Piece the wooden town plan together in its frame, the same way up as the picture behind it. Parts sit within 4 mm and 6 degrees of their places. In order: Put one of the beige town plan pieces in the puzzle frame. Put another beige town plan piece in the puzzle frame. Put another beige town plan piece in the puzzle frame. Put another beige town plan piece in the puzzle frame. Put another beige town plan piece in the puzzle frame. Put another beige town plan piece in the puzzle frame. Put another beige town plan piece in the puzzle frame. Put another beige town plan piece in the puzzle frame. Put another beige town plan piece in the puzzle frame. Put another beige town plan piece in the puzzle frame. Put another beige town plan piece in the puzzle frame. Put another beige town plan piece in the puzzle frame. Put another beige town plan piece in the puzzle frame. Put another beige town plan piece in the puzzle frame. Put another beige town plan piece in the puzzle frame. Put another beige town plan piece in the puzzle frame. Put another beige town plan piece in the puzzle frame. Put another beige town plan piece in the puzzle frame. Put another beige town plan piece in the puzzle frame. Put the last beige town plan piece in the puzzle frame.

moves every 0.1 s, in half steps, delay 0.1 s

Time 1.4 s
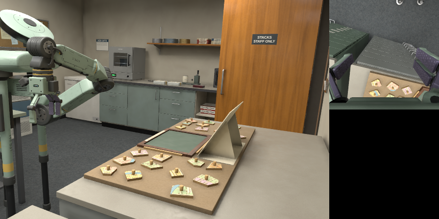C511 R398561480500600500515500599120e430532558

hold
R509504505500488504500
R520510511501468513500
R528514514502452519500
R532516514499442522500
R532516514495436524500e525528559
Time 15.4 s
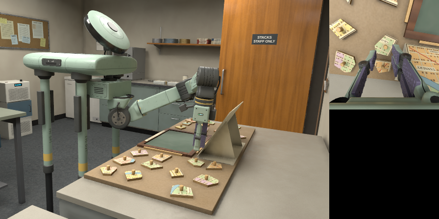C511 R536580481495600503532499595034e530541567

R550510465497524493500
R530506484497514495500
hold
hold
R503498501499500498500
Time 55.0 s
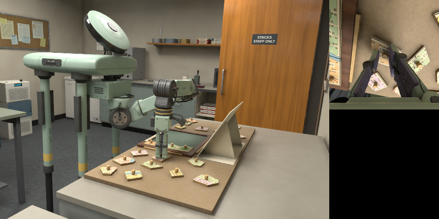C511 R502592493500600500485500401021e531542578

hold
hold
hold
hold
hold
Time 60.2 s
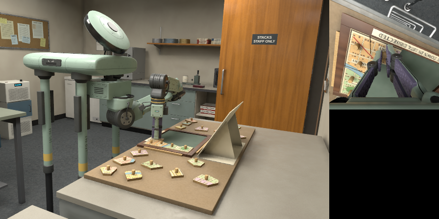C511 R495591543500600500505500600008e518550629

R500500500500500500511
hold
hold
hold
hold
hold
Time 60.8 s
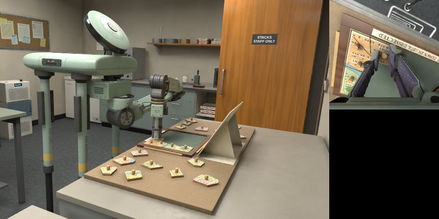C511 R495591543500600500505500600019e518550629

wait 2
R503474501500500500515
R512452506
R544454523500496500500e471484527
R581468539500494500500e457494549
R604482550500492500500e445492557
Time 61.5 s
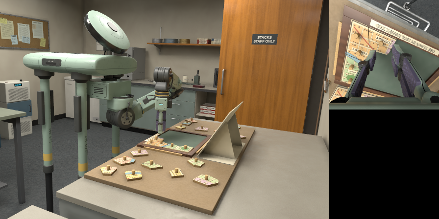C511 R502583547500600500503500600034e515548631

R608494550502492499500e457498545
R612500553502492499500e457490536
R610502554501492497500e466492527
R610500554501492497500e485504516
R609500552501492497500e496506506
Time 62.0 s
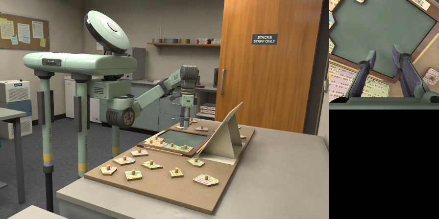C511 R534581563499600500495500600034e503547643

R614502552501492497500e493486499
R614502552501492497500e500484491
R615500549501492497500e516496483
R618500543501490497500
R620502529501490497500
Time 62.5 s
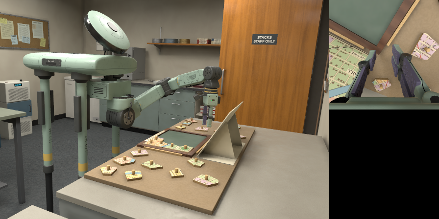C511 R565581577499600500487500599034e506547640

R620502514501492497500
R615502500501494497500
R606502489501494497500
R586500485503494496500
R560500487
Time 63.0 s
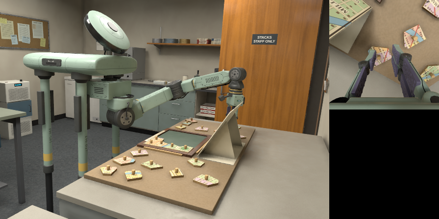C511 R592581578498600499481500598034e519548626

R531500492500498496500
hold
hold
hold
R500516496500500500487
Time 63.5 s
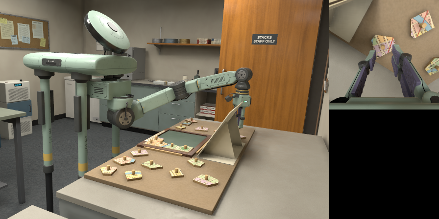C511 R598581577500600500480500598034e523548619

R499532494
R498540496
R498542496
R498534496
R499522498
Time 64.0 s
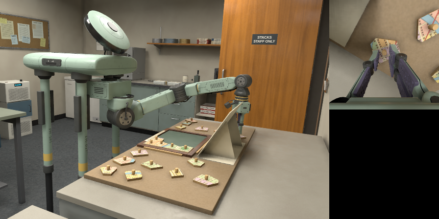C511 R598590576500600500480500598021e523552621

R500512500
hold
hold
R500500500500500500479
hold
hold
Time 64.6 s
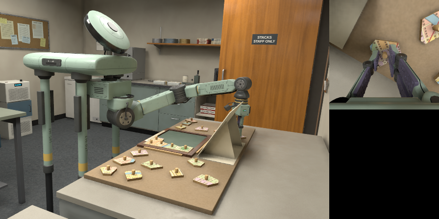C511 R598592575500600500480500598019e523553622

hold
hold
hold
hold
hold
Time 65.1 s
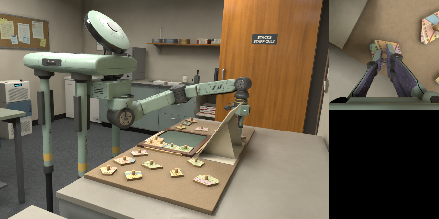C511 R598592575500600500480500598009e523553622

hold
hold
R500480500
R495462503
R469450510500496500500
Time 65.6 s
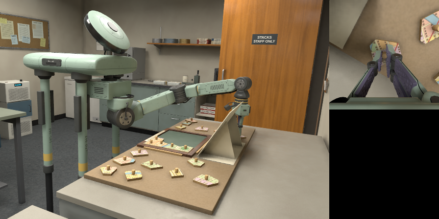C511 R598590576500600500480500598008e523551621

R438452519500490500500
R409468523500486500500
R390486520500482500500
R380496500499478503500
R382498476500476504500e447480543
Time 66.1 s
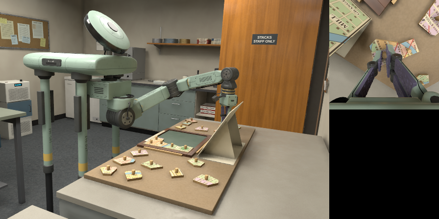C511 R576581580502600500468500595008e508546638

R387500454500476504500e460474523
R391500439499476503500
R397500432499476503500
R399500428499474503500e505494493
R398500427499474503500e512496488
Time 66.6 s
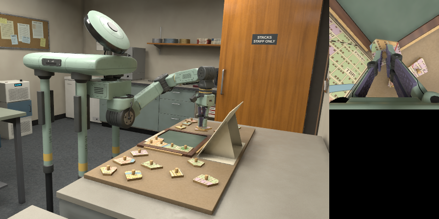C511 R547581565501600501448500585008e502540640

R398502427499476503500e510484480
R399502428499476503500e522490472
R401502428499476503500e538502464
R408510433498478501500e544506457
R420518443498480501500e548516457
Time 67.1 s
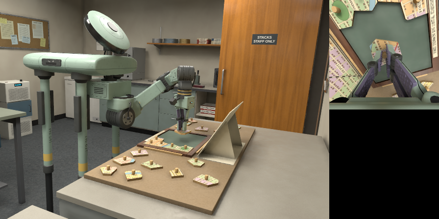C511 R520582545501600501429500571008e509538631

R450528464499488503500e537520471
R478534482499494503500
R496524495
R497508499498500501500
hold
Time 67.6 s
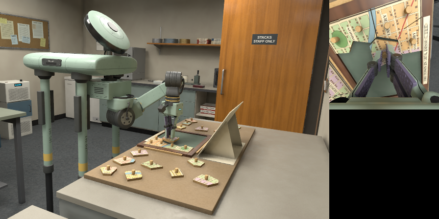C511 R511588539500600501424500565008e514541628

R500500500
hold
R500502500500502500500
R500504500500504500500
R500508500
R500510500
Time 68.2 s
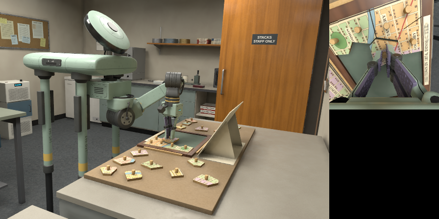C511 R511589539500600500425500566008e514542628

R497510499
R497508499
R497506499
R500504500
R500502500
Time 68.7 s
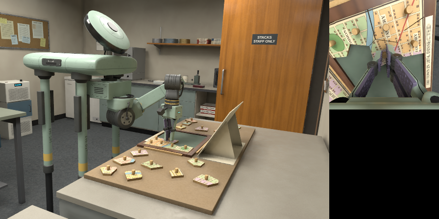C511 R510591538500600500425500567008e515542628

hold
hold
R500500500500500500511
hold
hold
hold
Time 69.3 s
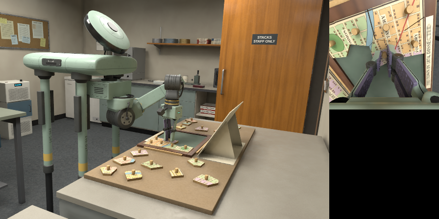C511 R510591538500600500425500566019e515542628

hold
hold
R504474503500500500515
R511450508500498500500
R538452533500496500500
R571468559500494500500
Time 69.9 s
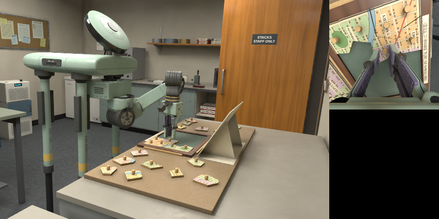C511 R511586539500600500425500566022e514541628

R590484577500492500500
R594496581502490499500
R597500582502488499500e459504544
R597500582502488499500e456488537
R595500583501490497500e471502527
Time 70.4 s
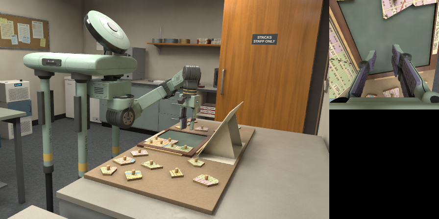C511 R534581559499600500420500560034e506547640

R597502582501488497500e486514518
R596502580502488499500e489500510
R598500584502488499500e486480502
R597500582501488497500e494484496
R597500582501488497500
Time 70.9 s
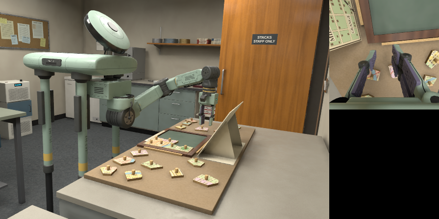C511 R560581581499600500414499551034e501547644

R595502579501488497500
R597502582503488496500
R597502582503488496500
R596500580501488497500
R595500579501490497500
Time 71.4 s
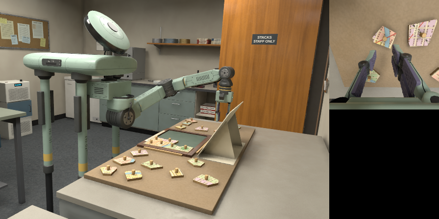C511 R588581606499600499408499540034e510548637

R587502571503490496500
R569502556504492498500
R548500539504492498500
R527498520
hold
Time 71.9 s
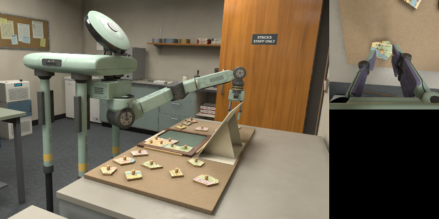C511 R605581622499600499405499532034e521549623

hold
hold
R501516502501500497487
R501532502
R502540499
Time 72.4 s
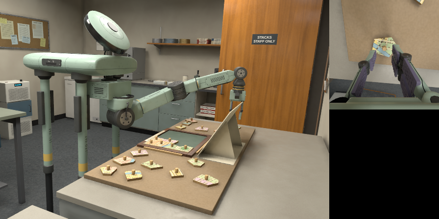C511 R606584622500600500405500532034e520550626

R501542497
R500534500
R500522500
R500512500
hold
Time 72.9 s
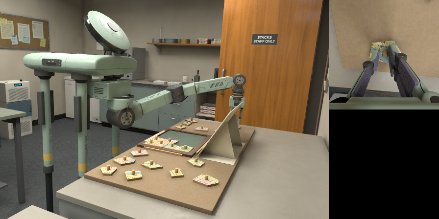C511 R606592622500600500405500532021e519554629

hold
R500500500500500500479
hold
hold
hold
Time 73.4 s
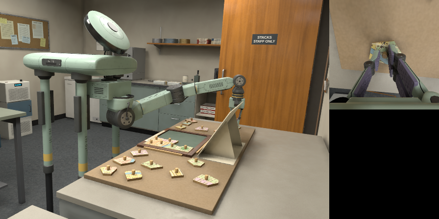C511 R606592622500600500405500532015e519554629

hold
hold
hold
hold
hold
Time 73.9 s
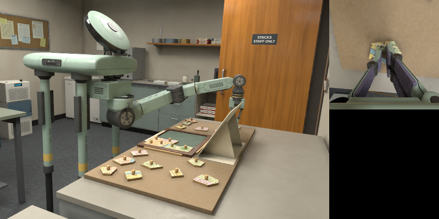C511 R606592622501600500405500532008e519554629

hold
R500482500
R496464495500498500500
R479452479500490500500
R460452457500480500500
R439466438501470502500
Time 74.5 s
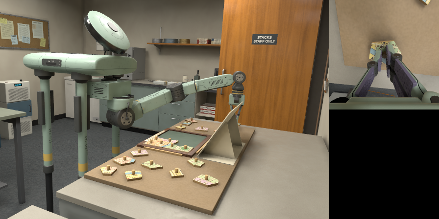C511 R605586620501600500404501529008e518551629

R424484421499462503500
R419496414498458501500
R416500412496454502500
R417500414497450504500
R418500413497448504500
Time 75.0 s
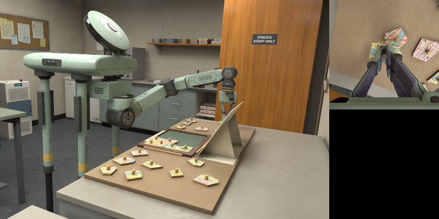C511 R583581597501600501401501489008e506545639

R418500413498448501500
R418500413498446501500
R416500412499444503500e496488497
R418500413499446503500e505496493
R419500414498448501500e515502489
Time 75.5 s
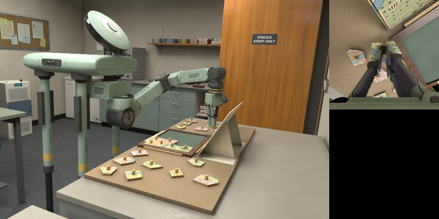C511 R563581575501600501416501446008e503540639

R417500414498446501500e516494481
R415500410498448501500e523496474
R417500411498452501500e533502467
R420502412498456501500e535498461
R418504413497458504500e541502452
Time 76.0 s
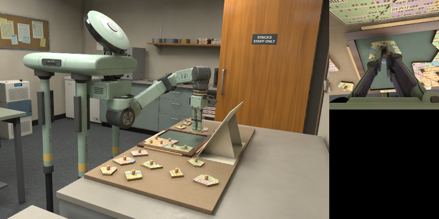C511 R541581552501600501450501414008e508539633

R424510419499462503500e538500451
R438518434498470501500e539512452
R460528459498482501500e533522471
R486532485
R498522496
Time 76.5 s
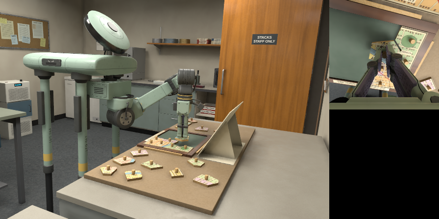C511 R523586533500600501478501402008e518541621

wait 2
R500500500
hold
R500502500
R497504499
R497508499
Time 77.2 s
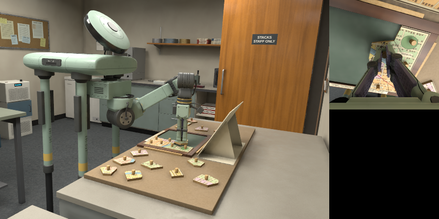C511 R523588532500600500478500402008e518541622

R497510499
R497510499
R496508497
R498506496
R498504496
